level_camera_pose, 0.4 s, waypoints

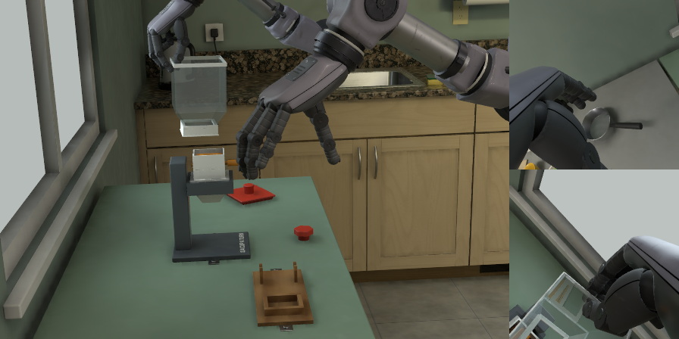R -182 246 1672, 10 99 3, -95 10 -29, 0, tips 15 42 123, 21 54 124, 5 53 124, -12 42 56, -28 40 51. L 36 271 975, 0 100 0, 96 0 29, 96, tips 15 12 123, 26 -105 124, 5 -106 125, -16 -106 122, -40 -102 103. Base. Camera 660, -1 28 96, 100 4 0
R455561668510599503405510471000t500500500i500500500m500500500r500500500l500500500 L509568494500600500596500529096t500500500i500500500m500500500r500500500l500500500 B500500500

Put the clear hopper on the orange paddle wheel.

R458566663510599502402510484000t504531482i499484493m500485490 L509568494500600500596500528096
